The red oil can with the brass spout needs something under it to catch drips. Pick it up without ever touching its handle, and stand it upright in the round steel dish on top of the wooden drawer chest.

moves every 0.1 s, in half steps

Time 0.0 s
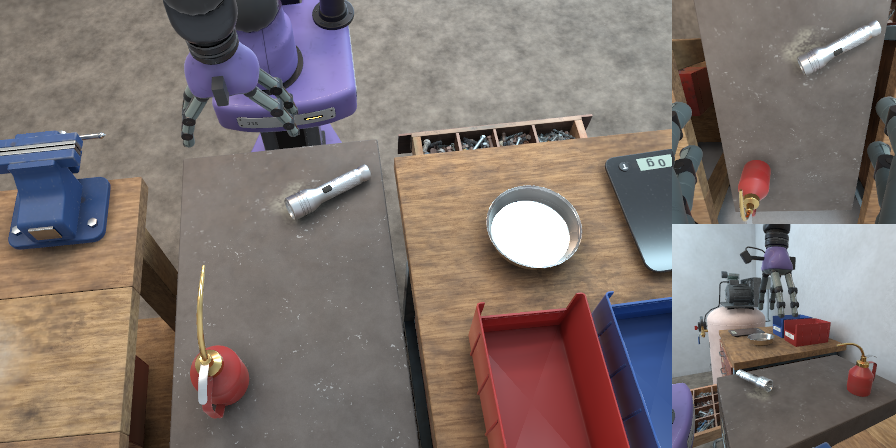C562 R453671384500600500600500508126t518426647i518574647m482574647r482426647e446600466

hold
R500504496t500506500i500494500m500494500r500506500
R501510488t500512500i500489500m500489500r500511500
R505520474492506499500t500511500i500489500m500489500r500511500
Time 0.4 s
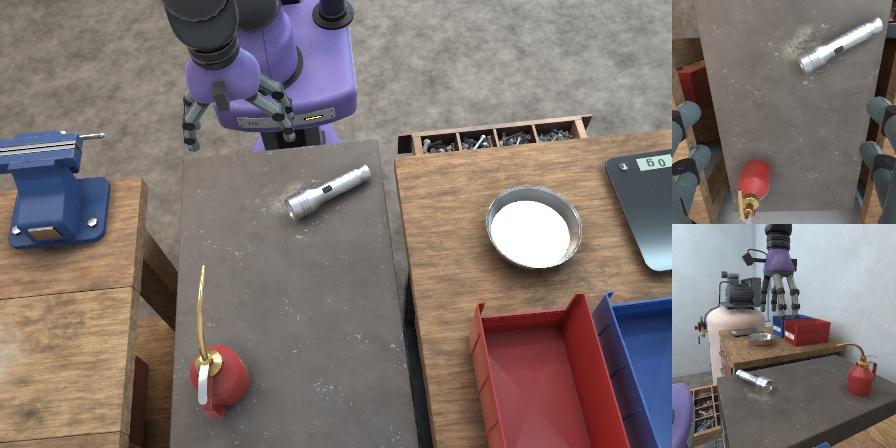C562 R453673382500600499600500507113t518435647i518565647m482565647r482435647e446600465

R506532462482512500500t500509499i500490499m500490499r500510499
R509542453472518501500t500506500i500496500m500496500r500504500
R510550443460526502500t500502500i500501500m500501500r500499500
R510554439453532505500t500504502i500484501m500484501r500516501
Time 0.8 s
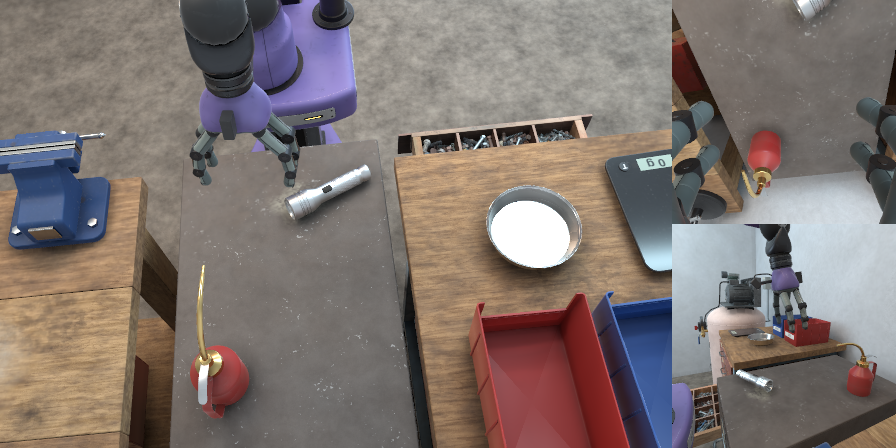C562 R455683370497597476600501490101t518442647i518560647m482560647r482440647e446600465

R510556439451532507500t500497500i500497500m500497500r500503500
R510552443455528507500t500500499i500498500m500498500r500502500
R507544450461524510500t500500499i500506499m500506499r500494499
R505538456467522511500
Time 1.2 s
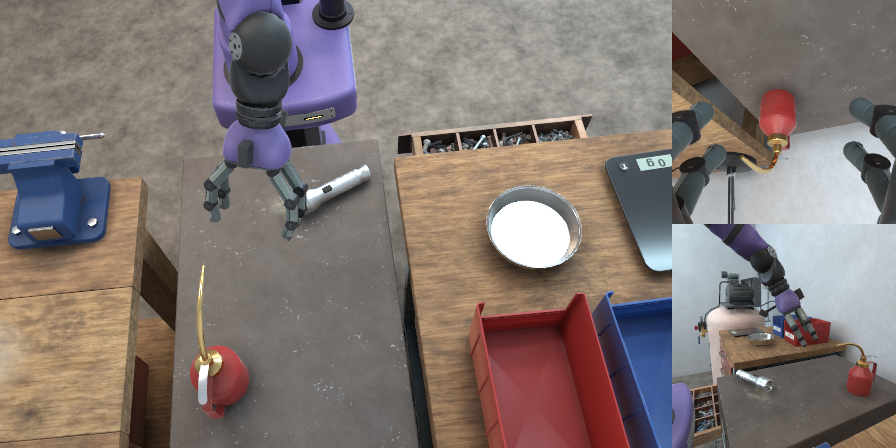C562 R456693357483584449595501470097t518443647i518555647m482555647r482445647e448601461

R505538456469522511500
R503538456471520511500
R502536458471520511500
R497540451468524515500
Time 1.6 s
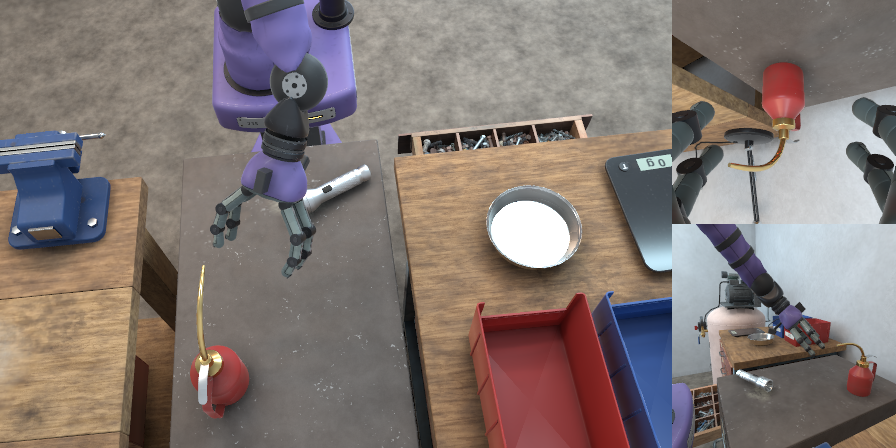C562 R457700349470572438590501457098t518443647i518557647m482557647r482443647e452603448

R494550439464526520500
R491552435468522517500
R486544442481512510500
R480532458
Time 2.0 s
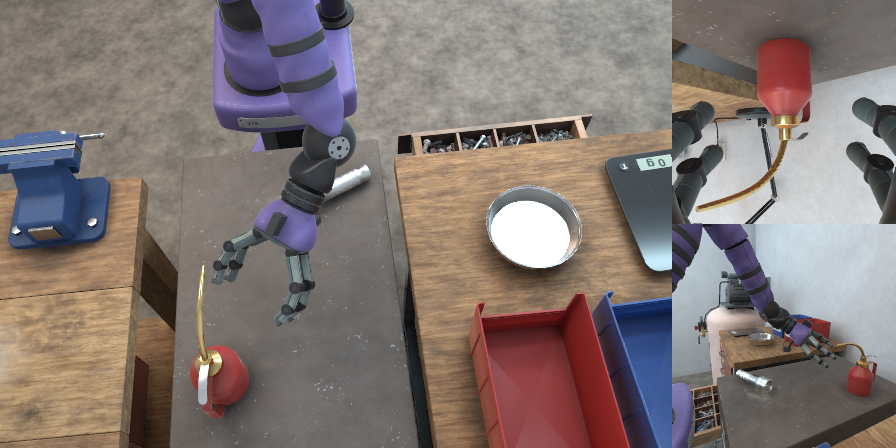C562 R454712334452554431582501443098t518443647i518557647m482557647r482443647e462613427

R483520472
R490510485498500500500
hold
hold
hold
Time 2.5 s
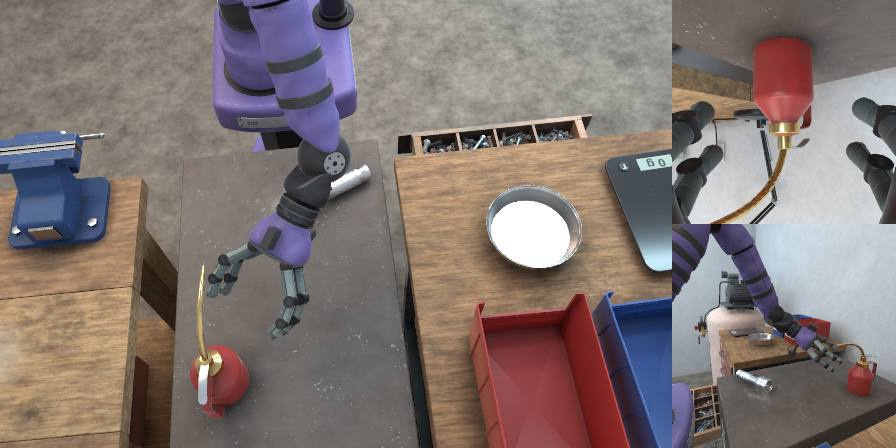C562 R452714331452553430582500443098t518443647i518557647m482557647r482443647e463615423

hold
R495506493
R488512483
R477524467
R469534454
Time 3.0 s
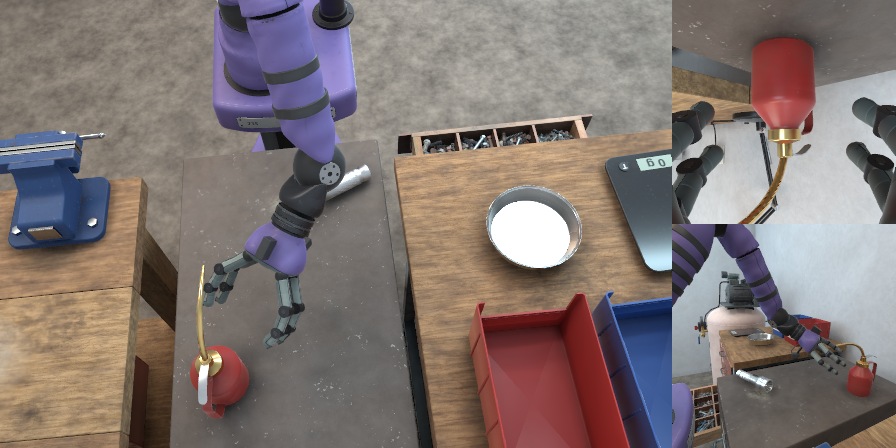C562 R449717327452553430582500443098t518443647i518557647m482557647r482443647e462618419

R463540448
R461542446
R467536454
R473526465
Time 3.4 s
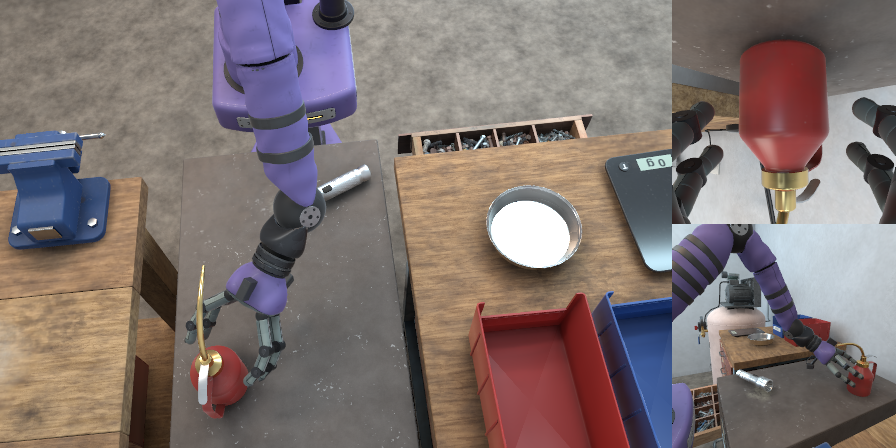C562 R441725316452553430582500443098t518443647i518557647m482557647r482443647e461626409

R482516476
R490512485
R495506491
hold
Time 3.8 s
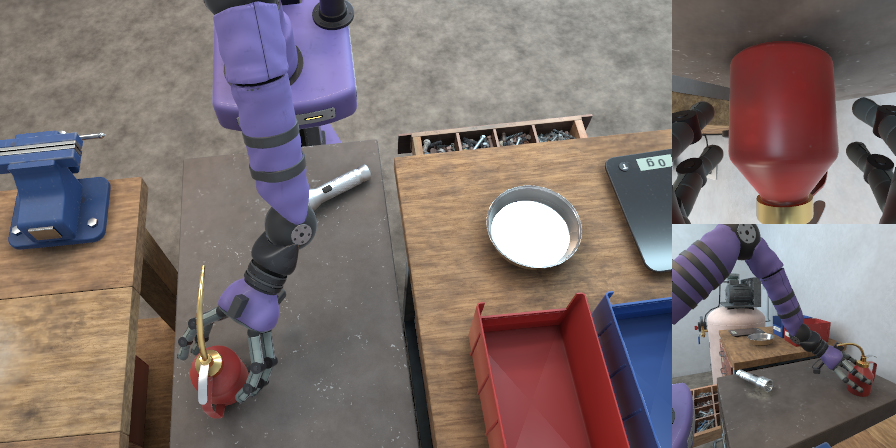C562 R439728312452553430582500443098t518443647i518557647m482557647r482443647e460629405

hold
hold
Rt500507500i500495500m500495500r500505500
hold
Ri500495500m500495500r500505500
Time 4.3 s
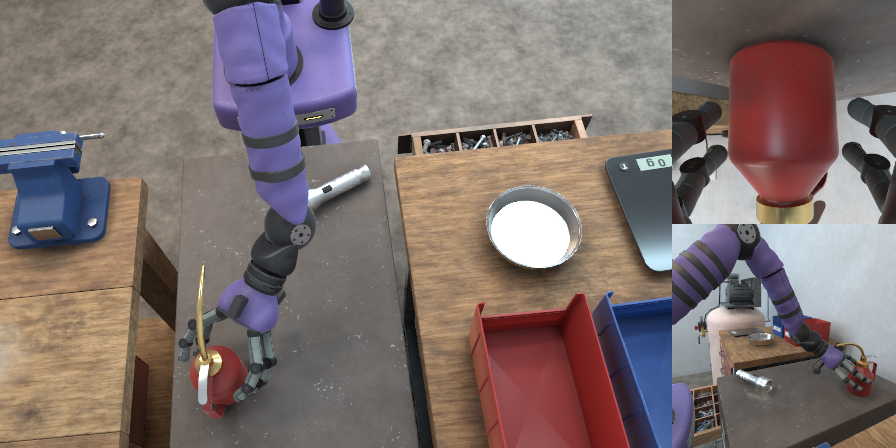C562 R438728312452553430582500443087t518449647i518552647m482552647r482448647e460629405

Rt500501500i500495500m500495500r500505500
Ri500495500m500495500r500505500
Rt500501500i500495500m500495500r500505500
Rt500503500i500495500m500495500r500505500
Rt500504500i500495500m500495500r500505500
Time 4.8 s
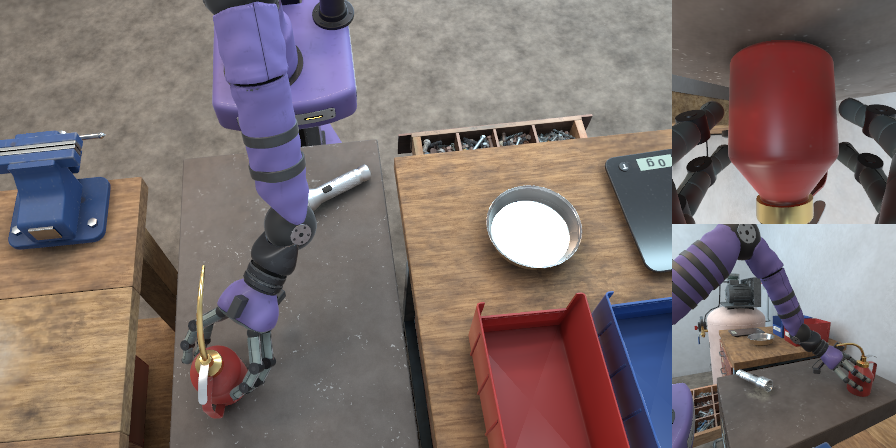C562 R438728312452553430582500443080t518451647i518546647m482546647r482454647e460629405

Rt500504500i500495500m500495500r500505500
Rt500503500i500495500m500495500r500505500
Rt500503500i500499500m500495500r500501500
Rt500504500i500501500m500501500r500500501
Rt500501500i500498500m500498500r500502500
Rt500509499i500484498m500485498r500516498
Rt500518498i500470495m500471495r500529495
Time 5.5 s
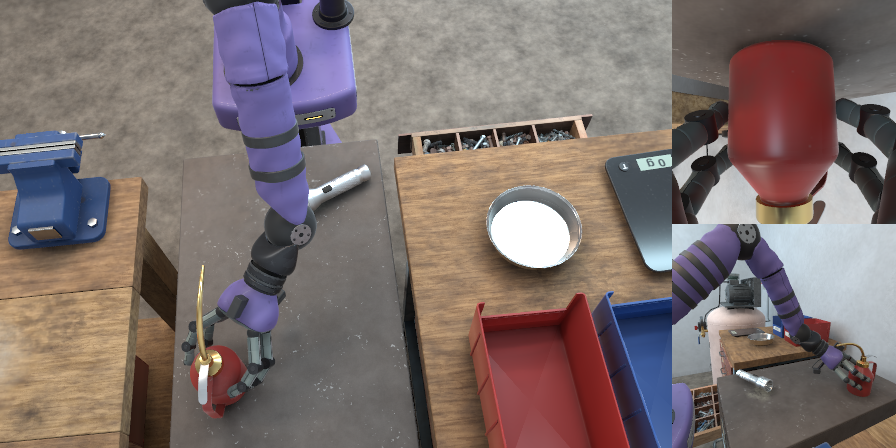C562 R438728312452553430582500443069t518456647i518541646m482541646r482457647e460629405

Rt500525496i500463491m500463491r500536491
R500494502i500465491m500465491r500536491
R500484502
R500462500
R500436500
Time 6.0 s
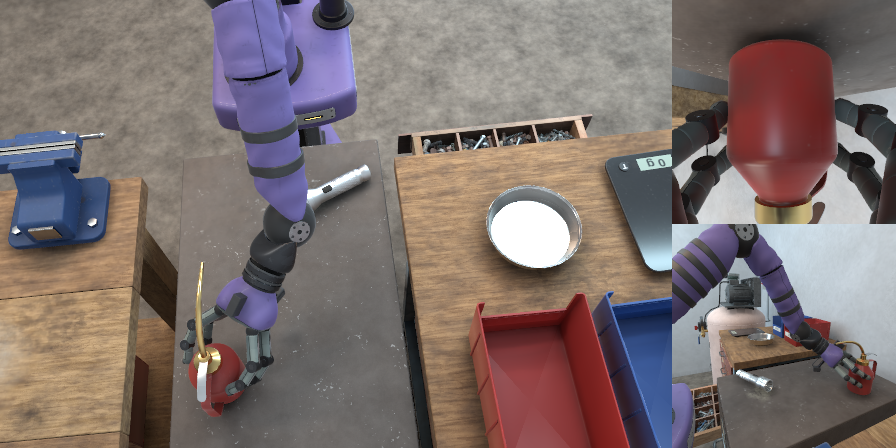C562 R438725312452553430582500443068t519457647i518541646m482540646r482457646e459627407

R506416503
R511402509500498500500
R528404521500496500500
R548420537500494500500
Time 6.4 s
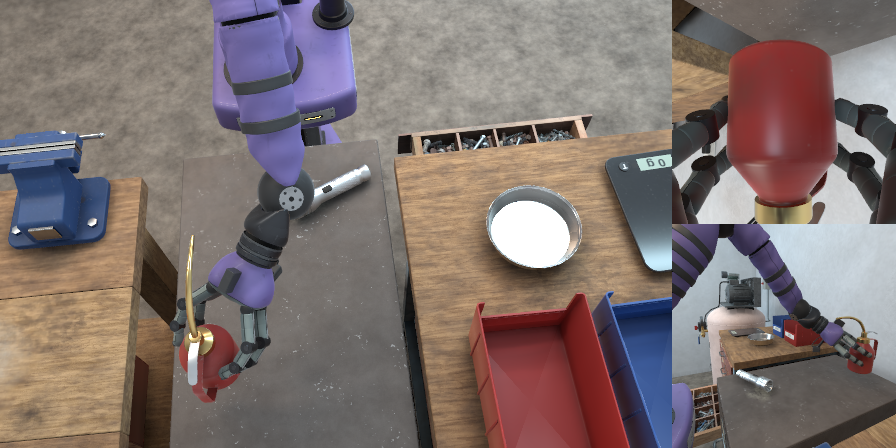C562 R441705314453553430583500445068t519457647i518541646m482540646r482457646e458617419

R569444549500490500500
R578466558500488500500
R582482563500488500500
R586492563500488500500
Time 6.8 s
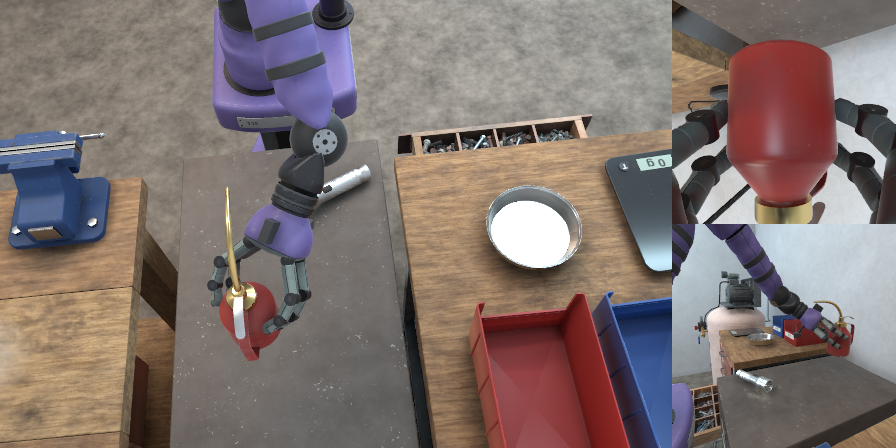C562 R458697326459553426588500452068t519457647i518541646m482540646r482457646e460610432

R586498563500488502500
R586500561500488500500
R588498559500488500500
R589498557500488500500
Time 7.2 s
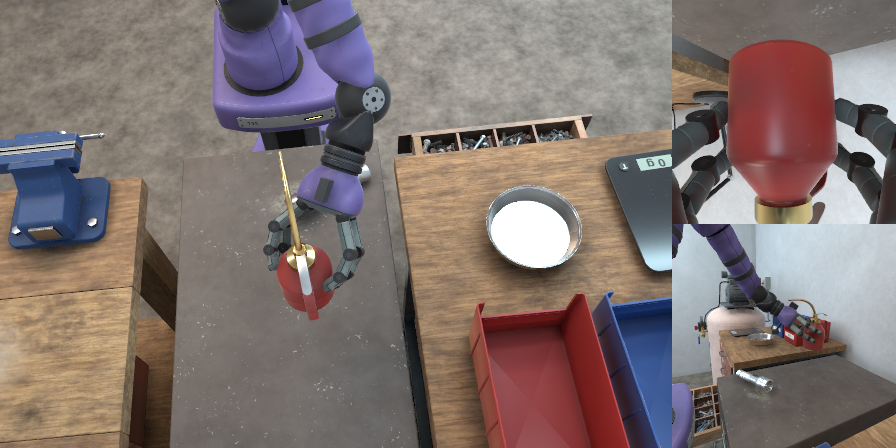C562 R477697340466553422592500460068t519457647i518541646m482540646r482457646e463608439

R591498554500488500500
R593498550500486500500
R594500544500486500500
R596500540500488500500
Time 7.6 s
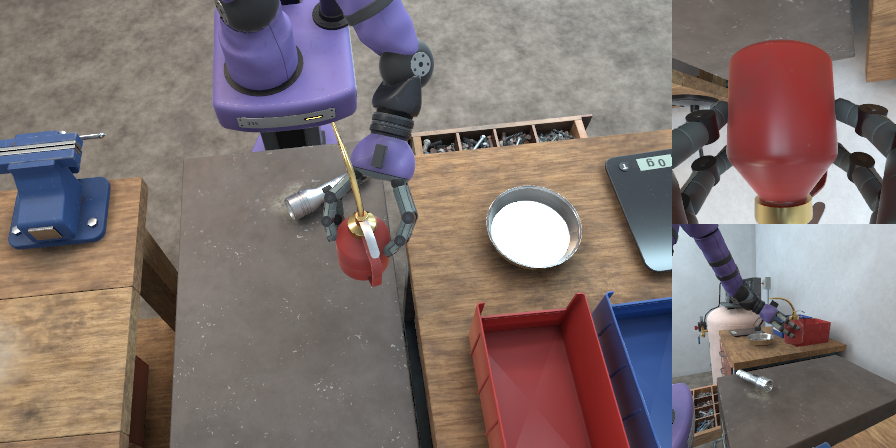C562 R498697351474553419595500470068t519457647i518541646m482540646r482457646e468608442

R599498536500488500500
R601496533500486500500
R600498526500488500500
R602498523500488500500
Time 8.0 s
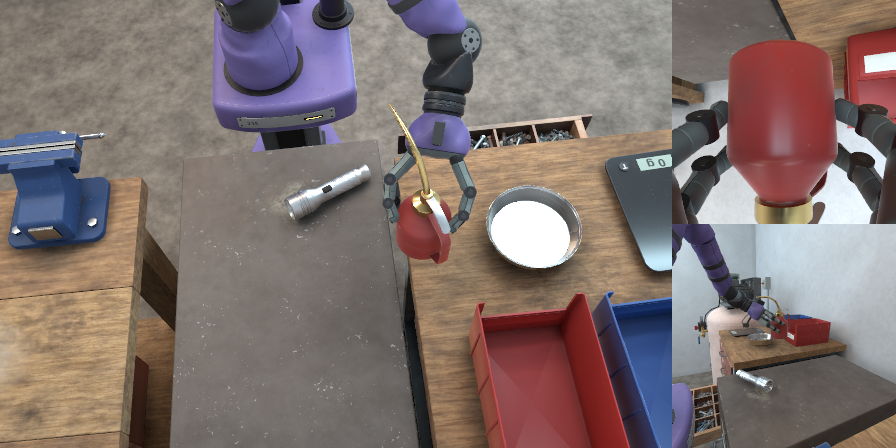C562 R518697358481553417598500478068t519457647i518541646m482540646r482457646e475610441

R604500523500486500500
R602498523500486500500
R602500521500488498500
R602502521500488498500
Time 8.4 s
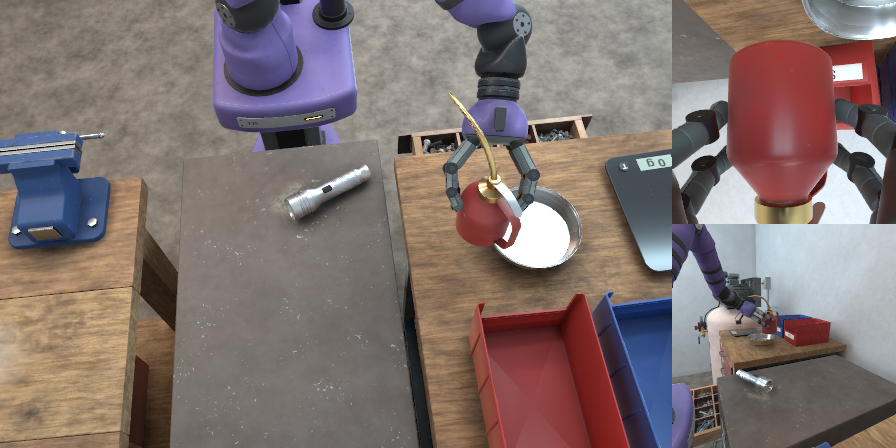C562 R543697364490553416599500488068t519457647i518541646m482540646r482457646e485616438

R594510520498490500500
R583518517498494500500
R561522512
R531520507500498500500
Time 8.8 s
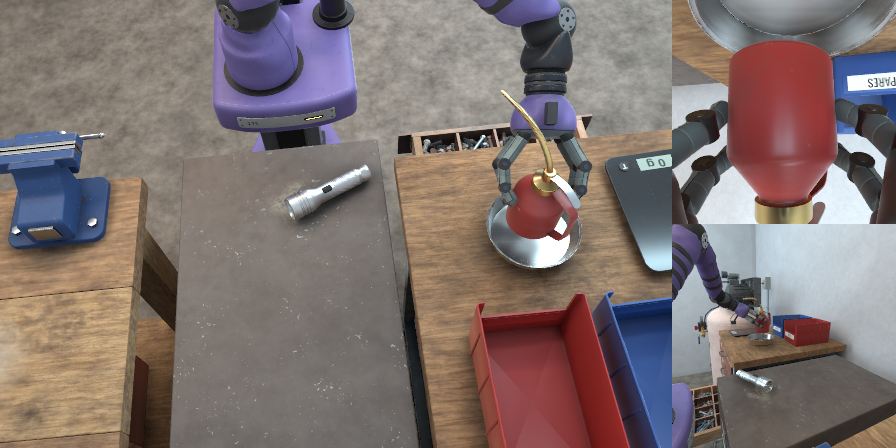C562 R562701367494553416600500492068t519457647i518541646m482540646r482457646e497624436

R512514503
hold
hold
hold
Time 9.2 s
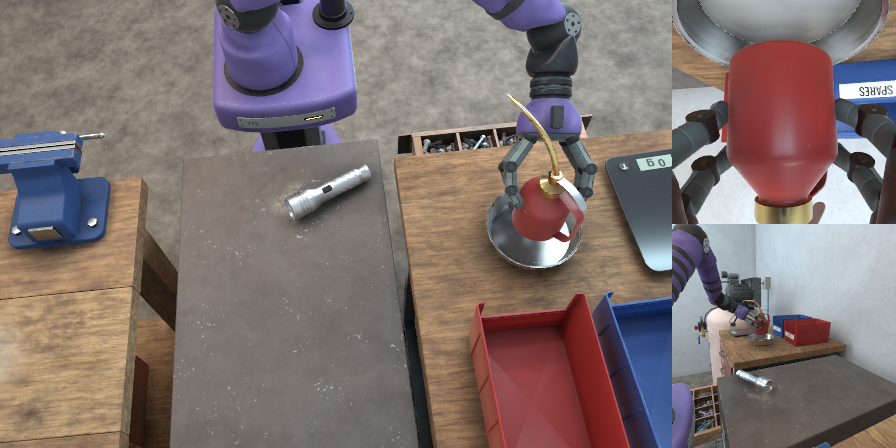C562 R563703368494553415600500493068t519457647i518541646m482540646r482457646e499625436

hold
hold
R498508500
R498520500
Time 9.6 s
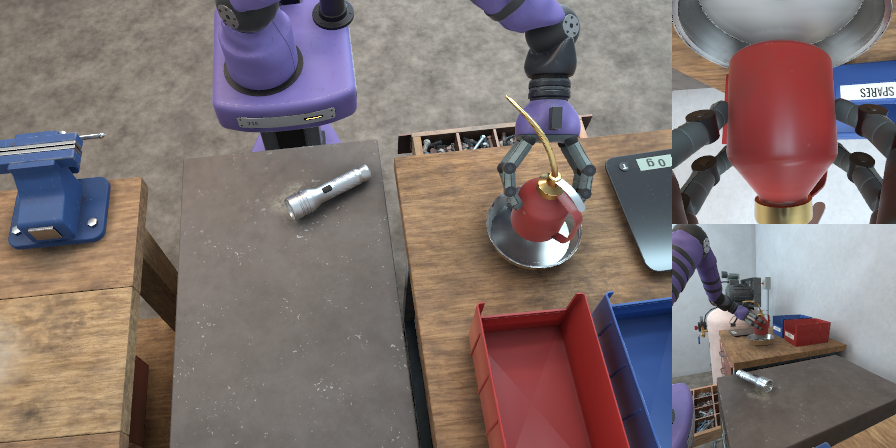C562 R563705367494553415600500493068t519457647i518541646m482540646r482457646e499626436

R500534502
R500542502
R500538500
R500526500
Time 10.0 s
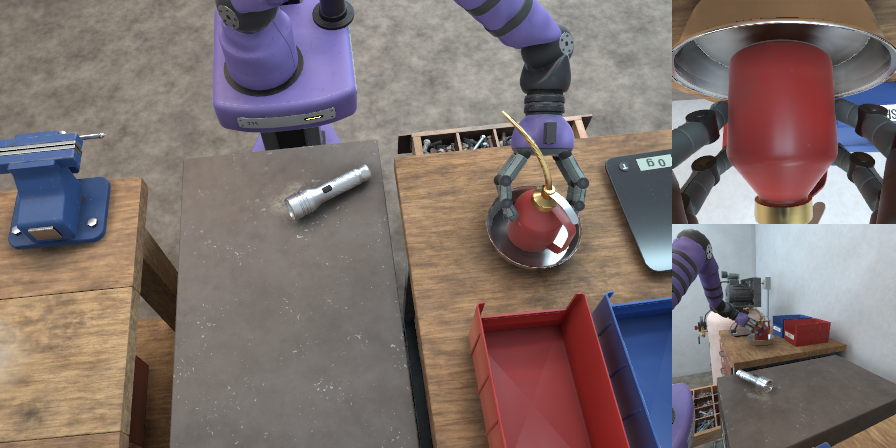C562 R563713367494553415600500493068t519457647i518541646m482540646r482457646e502629434

R500516502
R500512502
hold
hold
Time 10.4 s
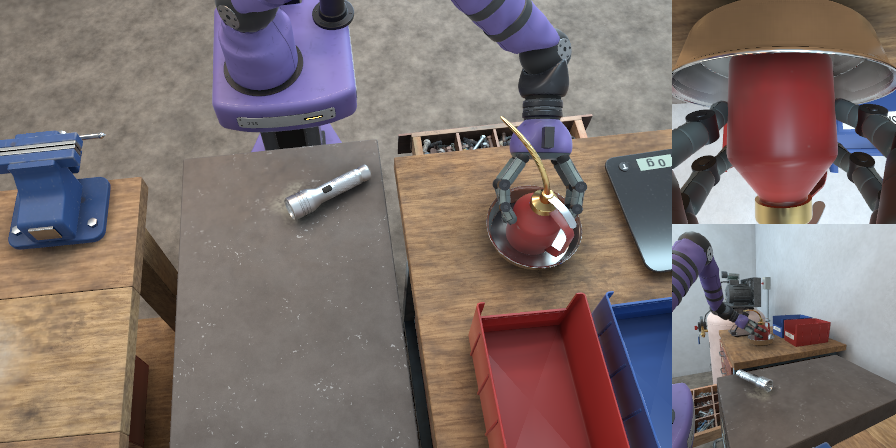C562 R563715367494553415600500493068t519457647i518541646m482540646r482457646e503630434

R500502502
hold
Rt500518497i500473494m500474494r500528495
Rt500506499i500491499m500491499r500510499
Rt500499500i500501500m500501500r500499500
R500500500t500499500i500501500m500501500r500499500
Rt500498500i500501500m500501500r500499500
Rt500498500i500502500m500502500r500498500
Rt500495500i500507500m500507500r500495500
R500498500t500490500i500512500m500513500r500489500
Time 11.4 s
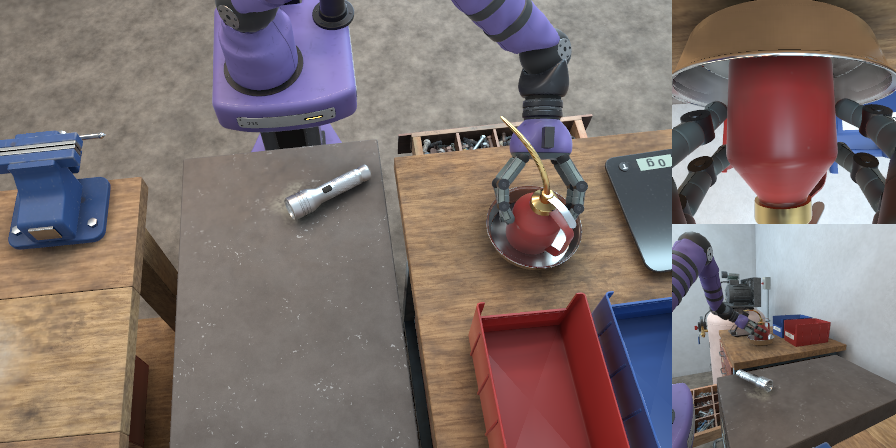C562 R563716367494553415600500493077t519452646i518545646m482544647r482453646e503630434

Rt500486500i500515500m500516500r500486500
Rt500487500i500517500m500517500r500484500
R500498502t500484500i500517500m500517500r500483500
R499492510t500487500i500514500m500514500r500487500
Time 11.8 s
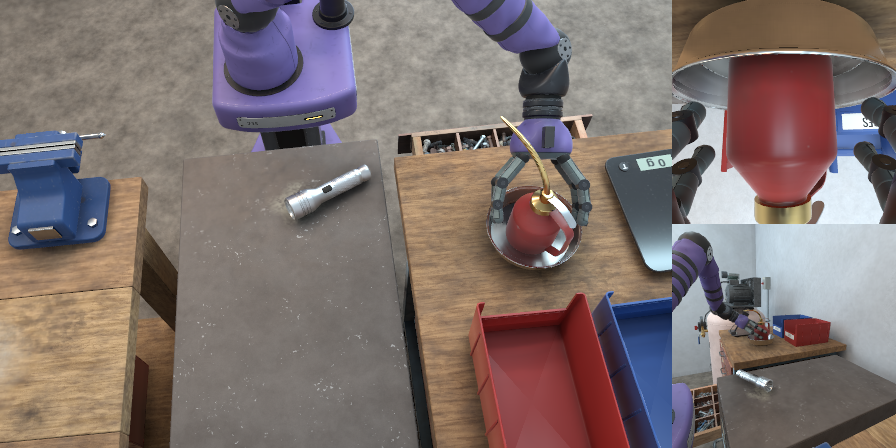C562 R563715367494553415600500493116t519434647i518566647m482566647r482433647e503630434

R500486520e494492503
R504476539
R504466557
R506456577
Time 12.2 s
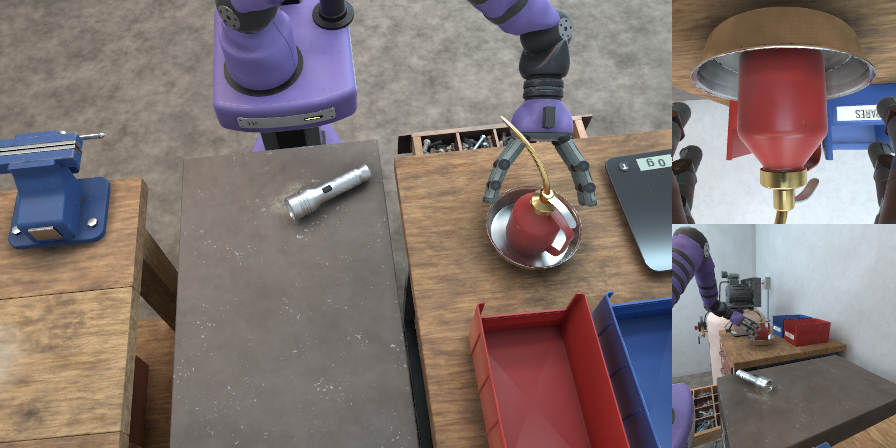C562 R564710376494553415600500493126t519426647i518574647m482574647r482426647e501627437

R505450587
R508450593
R508454593
R505460583
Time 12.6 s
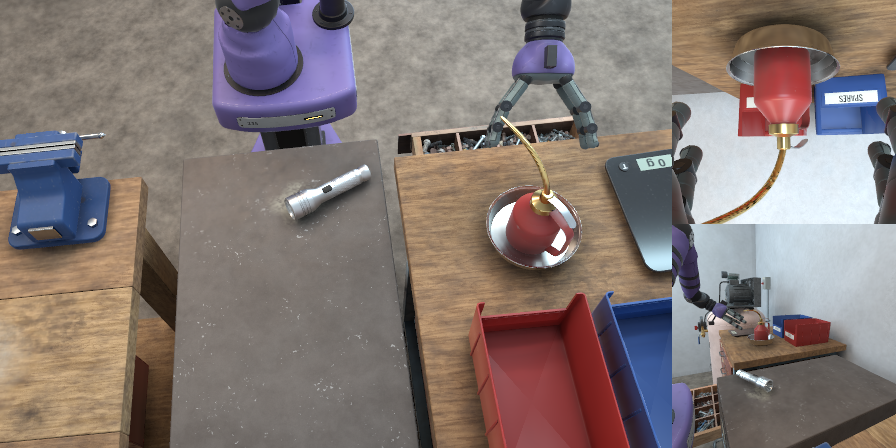C562 R565700396494553415600500494126t519426647i518574647m482574647r482426647e499621447

R505464569
R503474549
R503484528
R503494512
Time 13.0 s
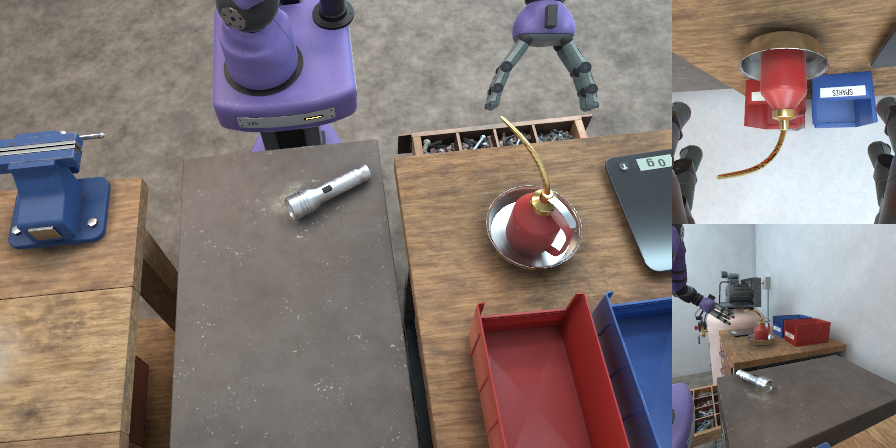C562 R566694407494553415600500493126t519426647i518574647m482574647r482426647e498619452

hold
R500500500
hold
hold
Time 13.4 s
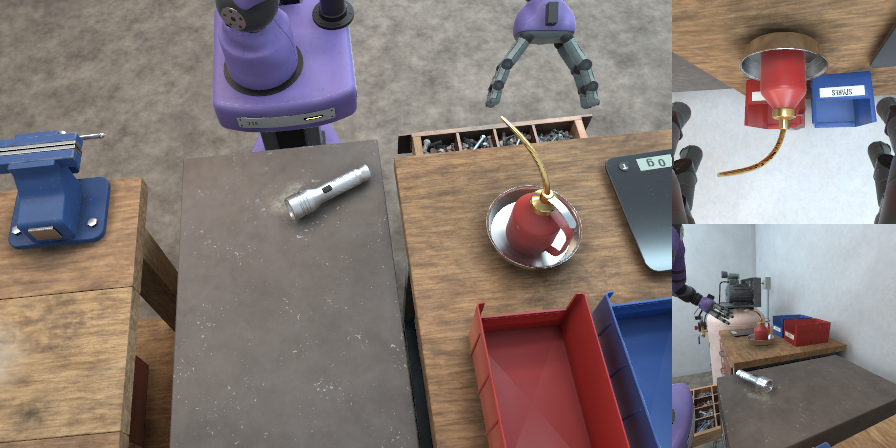C562 R566694408494553415600500493126t519426647i518574647m482574647r482426647e498619452

hold
hold
hold
hold
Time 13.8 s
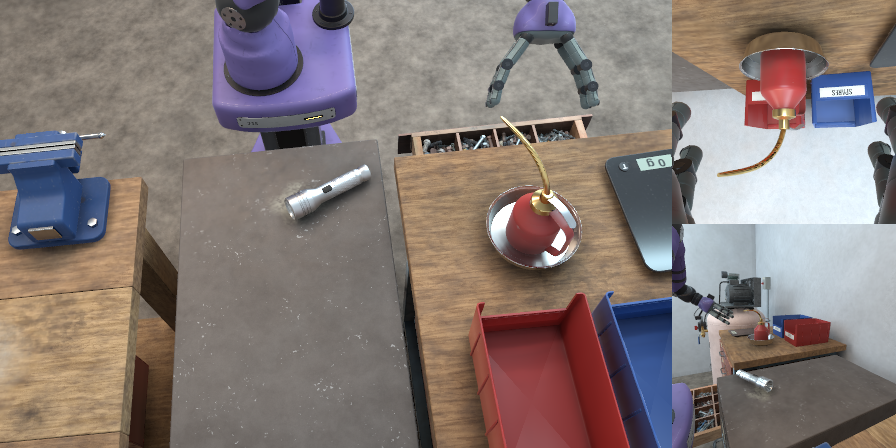C562 R566694408494553415600500493126t519426647i518574647m482574647r482426647e498619452

done
